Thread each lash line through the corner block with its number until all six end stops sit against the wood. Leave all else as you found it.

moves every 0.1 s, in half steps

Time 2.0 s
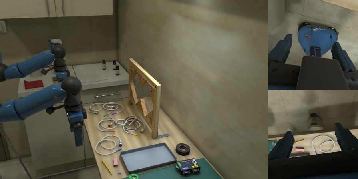C525 R445654458500600500460500591094e370620448 L403654562500600500541500409094e328619548

R500500500500500500460
R497494501505504497460 L502490494502506494500
R496486505513512494460 L509474486506516483500
R491472509525528487500 L518448472510532463500
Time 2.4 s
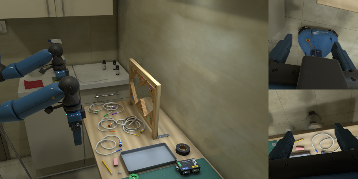C525 R445652459504600507466495594086e368620447 L405650560510600503532499405094e326620547

R484454516540544482500 L526418454517550442500
R477436520552554482460 L530398442523560432500
R474426521559560486461 L529394438526560429500
R475424523562560491500 L525410449522550442500
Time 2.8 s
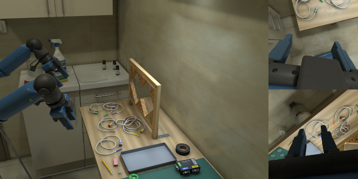C525 R440637463525589539504459591028e356621446 L411629547557582504491511401094e311621545

R478426522559556494500 L517440468513534460500
R485442518547544497500 L512470483507518479500
R492464512532528500500 L506490494503506492500
R496482505516514501500
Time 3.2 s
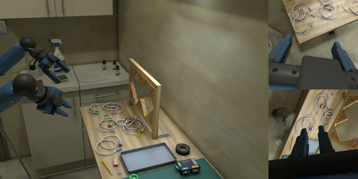C525 R436626466540574555527433570025e344620448 L413622544568573501482518403094e305621545

R500492500506504500500
hold
hold
R497500501500500500500
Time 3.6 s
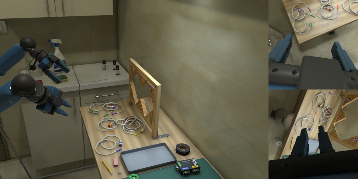C525 R436626466540573556527432569025e344620449 L413623544568573501482518403094e305621545

R499500502 B501498501
B503492505
B506484510
R504502495 B510475515
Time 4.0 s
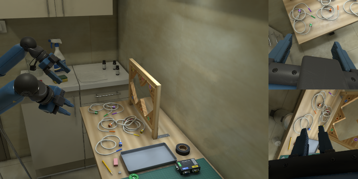C525 R440626466539573556525433569025e347620446 L415622543568573502484517403094e306621542

B514468519
B516461523
B519455527
B521450531
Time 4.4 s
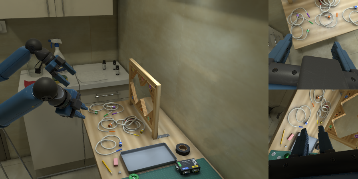C525 R456626461535573559520432571025e363620436 L426622537568573507491518402094e316621529

B523446533
B525442535
B527439537
B527437539
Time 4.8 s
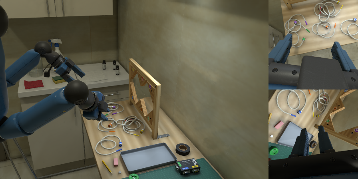C525 R479626458528573563512432573025e388620423 L440622530567573515502518402094e332621510

B527437539
B527437538
B527439537
B525441536
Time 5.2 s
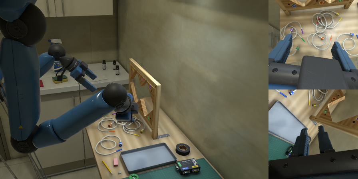C525 R504626458520573566504432574025e418620412 L457623524564573522514518403094e352621492

B523445534
B521450531
B519455527
B516461523
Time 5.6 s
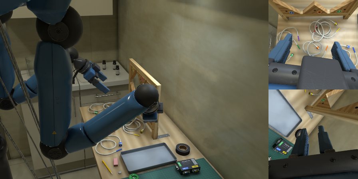C525 R524626459514573567497432574025e443620406 L471623521562573528522518404094e369621479

B514468520
B511475516
B507483510
B503491505
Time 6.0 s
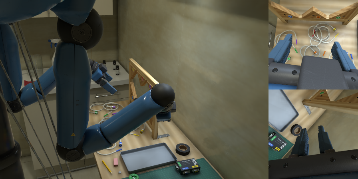C525 R533626461511573568494432573025e456620404 L478623520561573531526518405094e379621473

hold
hold
hold
hold
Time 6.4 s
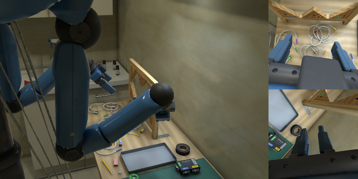C525 R532626461512573568494432573025e457620404 L476622520561573531527518405094e379621473

hold
hold
hold
hold
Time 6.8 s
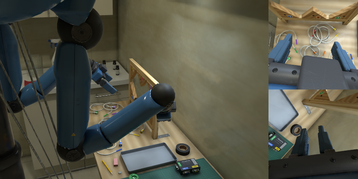C525 R532626461512573568494432573025e457620404 L477623520561573531527518405094e379621473

hold
R504506512504502508500 L496506499492492499460
R514518528507506517500 L494518498481480500460
R525534551513512530500 L491532497465464499460
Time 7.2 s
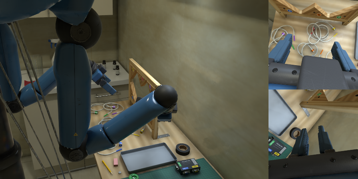C525 R534629465507571570503430571025e459620404 L476625520558576529537508407094e379621473

R535548571520518542500 L487544494452450499500
R541556585523520552500 L484554492444440498460
R540558594524522554500 L482558492439436499460
R539556597523522556500 L480558489439432501460
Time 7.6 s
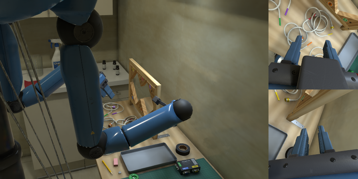C525 R543641485493558581541428555025e471621408 L472637518548586518574472438045e380621473

R534556600521518556500 L480556489441430501468
R525552603519512551500 L480556489440430503500
R513548608517506544500 L480556489440430503500
R496538606515496532500 L481556487442430504500
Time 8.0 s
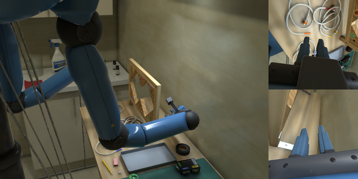C525 R547653508479542589569442543025e487619416 L468650516541591501591459501020e381621473

R480528603512488521500 L481556487441430506500
R469518593510486514500 L483554488441430506500
R464514583509484509500 L483552488443430506500
R461512571508480503500 L483548488447434508500
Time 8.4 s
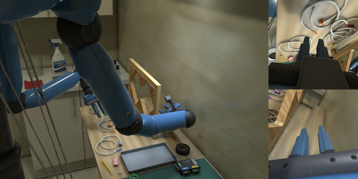C525 R540657528465532588569445547025e499613429 L464662513541589482575478562020e381621472

R460512564506478496500 L487542489453442508500
R456512557506478494500 L490530492466458506500
R459508547506480494500 L493518496480474504500
R468504532504486495500 L497508497491488501500
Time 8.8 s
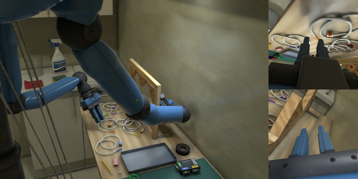C525 R531659539453530583559440555025e506606441 L463668512544586474555497584020e380621470

R479500518501492496500
R489500507
hold
hold
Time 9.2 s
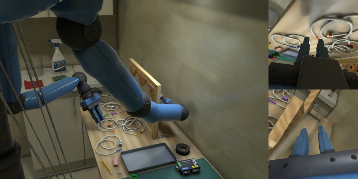C525 R529659541451530582557439556025e507604444 L462668511545586474554497584020e380621470

hold
L504514495502498507500
L506532487504494514500
L508546484505494516500
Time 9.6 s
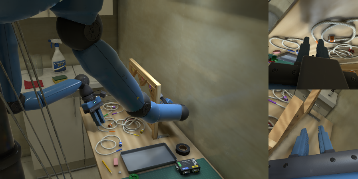C525 R529659541451530582557439556025e507604444 L464673510539589477552499585020e380621471

L507550485504496514500
L503536491502498507500
L501518498
R500500500
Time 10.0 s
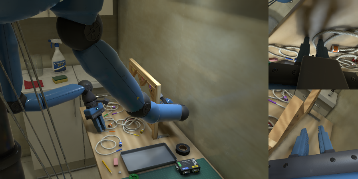C525 R529659541451530582557439556025e507604444 L464679508535591479551500586020e380621472

hold
L500502500502498501480
hold
L498502499500500500500
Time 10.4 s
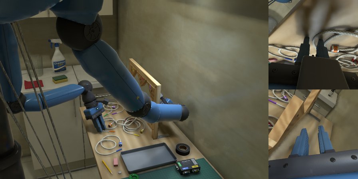C525 R529659541451530582557439556025e507604444 L464679508535591479551500586013e380621472

hold
hold
hold
hold
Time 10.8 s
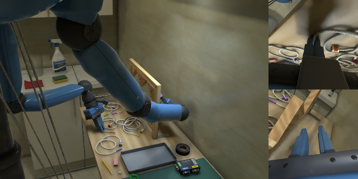C525 R529659541451530582557439556025e507604444 L464679508535591479551500586005e380621472

hold
hold
L499494502
L499484502
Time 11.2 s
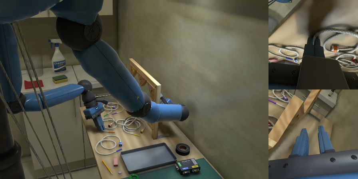C525 R529659541451530582557439556025e507604444 L464678508535591479551500586005e380621472

L495456503
L496430507498498499500
L512418521496482494500
L536420537494460487500
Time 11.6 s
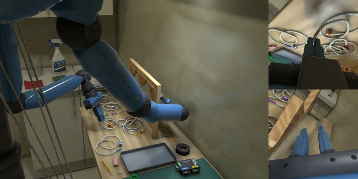C525 R529659541451530582557439556025e507604444 L466663512540590482542500591005e381621472

L567444552492440480500
L590472564489428475500
L592492565488430473500
L584498558487438475500
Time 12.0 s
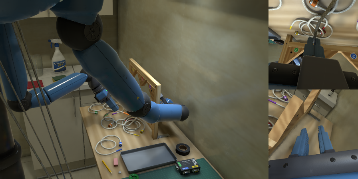C525 R529659541451530582557439556025e507604444 L484658525560580500493506600005e385621476

L558500540492454480500
L534500524496472488500
L516500509498488493500
hold
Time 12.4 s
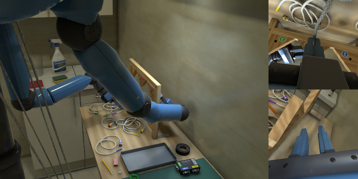C525 R529659541451530582557439556025e507604444 L491658530566575509475510596005e388621478

hold
hold
hold
L507494504505498491500
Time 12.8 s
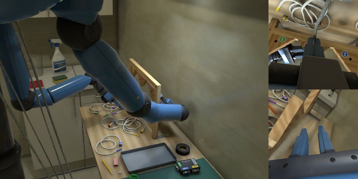C525 R529659541451530582557439556025e507604444 L491658530566574509476510596005e388621478

L513488506508496482500
L513484506509496478500
L511484506509496480500
L507490504
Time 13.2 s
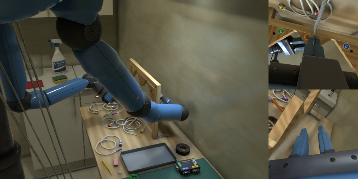C525 R529659541451530582557439556025e507604444 L494655531576563516474508596005e385621475

hold
L500500500501500498500
hold
hold
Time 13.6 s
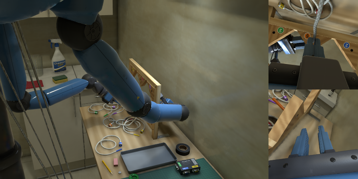C525 R529659541451530582557439556025e507604444 L494655531576562516474507596005e384621475

hold
L500498500
L503496503
L506496508
L508498507
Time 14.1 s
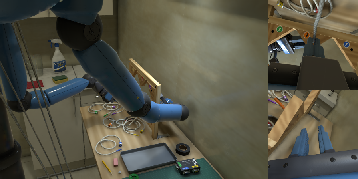C525 R529659541451530582557439556025e507604444 L495654533576562516474507596005e385621475

L509498505
L509498503
L509498503
L510500501
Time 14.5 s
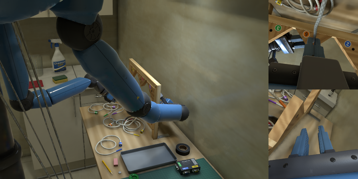C525 R529659541451530582557439556025e507604444 L497654533576562516474507596005e387621477

L506506500501498496500
L504508499501494490500
L503508497499494489500
L503508497501496490500
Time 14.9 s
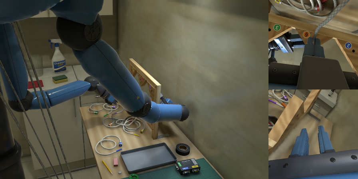C525 R529659541451530582557439556025e507604444 L498656533580558519471509595005e386621476

L503508499501496490500
L503506497501494490500
L503506497501494490500
L503508499501496492500
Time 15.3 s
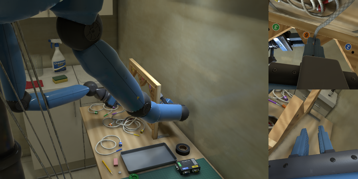C525 R529659541451530582557439556025e507604444 L499657533583551522468510594005e384621475

L504506499500498494500
L508502503
L511500504
L511498504
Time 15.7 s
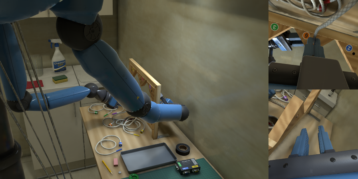C525 R529659541451530582557439556025e507604444 L501658533584550523468511594005e385621475

L509498503
L509500505
L509500503
L509500503
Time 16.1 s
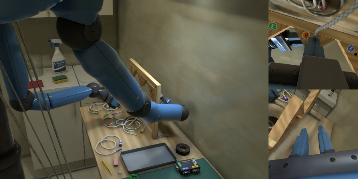C525 R529659541451530582557439556025e507604444 L503658534584550523468511594005e387621477

L511500504
L511498504
L509498503
L509500503
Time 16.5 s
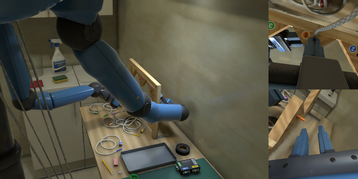C525 R529659541451530582557439556025e507604444 L505658535584550523468511594005e389621478

L509500503
L509498503
L511498504
L511498504
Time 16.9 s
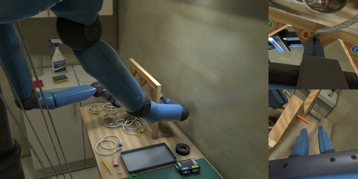C525 R529659541451530582557439556025e507604444 L508658536584550523468511594005e391621479

hold
hold
hold
hold
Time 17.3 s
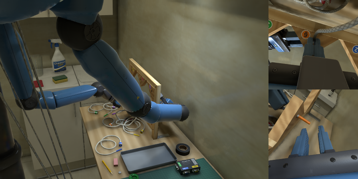C525 R529659541451530582557439556025e507604444 L508658536584550523468511594005e392621480

R499500502504498493494
R498502506507494485500
R495502509511490472500
R494502511520484458500
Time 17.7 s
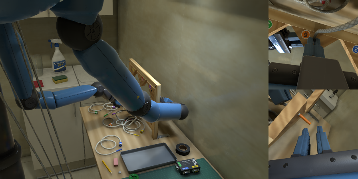C525 R528660542452532581543427554019e507603445 L508658536584550523468511594005e392621480

R489498509528476448500
R484494505533470446500
R473494504531468458500
R469496504523470474500
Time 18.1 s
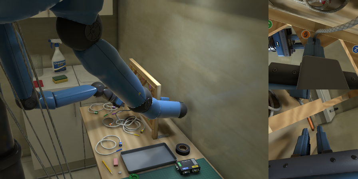C525 R524659544445531577503408539019e508601447 L508658536584550523468511594005e392621480

R475500504512480489500
R484502505504490499481
L500500500
R497500501
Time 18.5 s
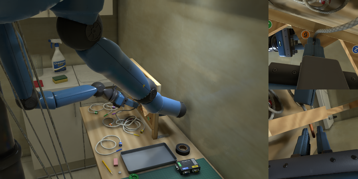C525 R521659545440529575499407536019e512595453 L508658536584550523468511594005e392621480

hold
hold
hold
hold
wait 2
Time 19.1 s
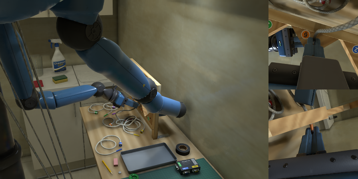C525 R521659545440529574499407536005e512595454 L508658536584550523468511594005e392621480

L500500500500500500515
hold
hold
hold
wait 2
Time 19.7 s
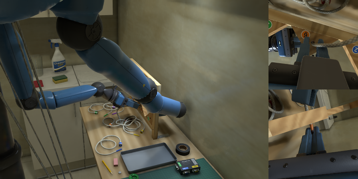C525 R521659545440529575499407536005e512595454 L508658536584550523468511594020e392621480

R502498501500502500500 L496496499
R508498503500504500500 L489490496
R518500504499510502500 L471476492501502503500
R527502507496518507500 L449456489505506504500
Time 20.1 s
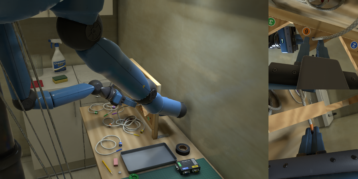C525 R524659546444529578502407536005e512596453 L504654535583550522469510595020e389621478

R536506499487528519500 L437452494515518511500
R542510487473536537500 L435466506530538523500
R545510473465540549500 L441486518543554529500
R543506460465538547500 L449500525546562528500
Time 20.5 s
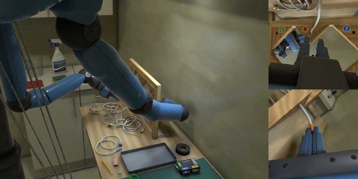C525 R533661542457533584538422550005e508602446 L490648537579560511500483598020e385621475

R538502449472532541500 L456510530546568528500
R537498441478528535500 L460516533546572526500
R534494436484524524500 L458518537545574523500
R530492430487522515500 L456520538545578523500
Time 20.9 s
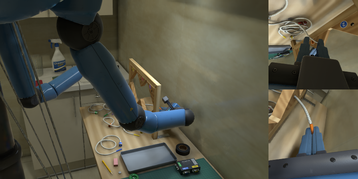C525 R541660528467538586564442550005e501611433 L480652544567574494554457572020e392620483

R530490422489520507500 L455522540545580523500
R534488412492520499500 L456524542543582523500
R539486403491520491500 L456526542539582522500
R542484392489520484500 L456524542539584522500
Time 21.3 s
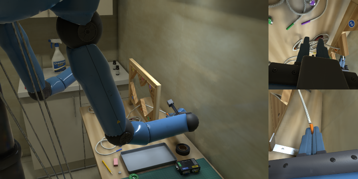C525 R549658508482546587570443544005e492617420 L470657553546587483589455511020e399618495

R546482382487522477500 L456524544537586521500
R547482379482522473500 L455524546537586523500
R545480378478522472500 L456524544535584522500
R544476375479524470500 L458522545533586522500
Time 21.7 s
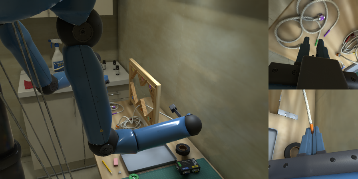C525 R559653481508559581564435541005e480620411 L460663563521597486579475444020e404615504

R542474375476526471500 L460522546531584521500
R538470374473528472500 L463520542528578522500
R534468372471528473500 L470516534521562518500
R530466371470530475500 L480510521515542511500
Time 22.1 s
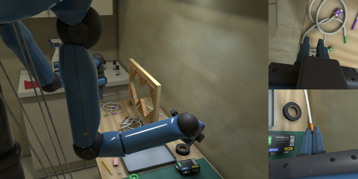C525 R567647453537568563559431541005e469621407 L453667571502600497541497409020e407613507

R528462372472532478500 L490504511508524507500
R526458372471534480500 L497500503
R521460380472532482500 L500500500
R518466396476528484500
